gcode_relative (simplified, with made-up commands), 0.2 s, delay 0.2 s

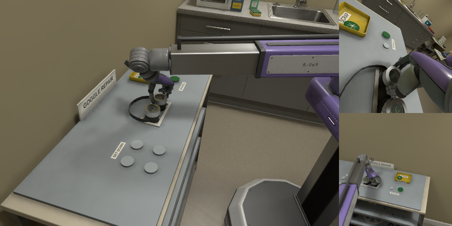R 713 -102 903, 1 0 -100, -71 -71 0, 52, tips 15 14 122, 24 81 123, 6 82 123, -8 28 65, -17 31 56. Base. Camera 686 752 1467, -2 -80 -60, -100 -2 5

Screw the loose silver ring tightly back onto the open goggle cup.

G91 G1 X0.0 Y-0.2 Z1.9 A0.4 B-0.3 C1.1 S54.8
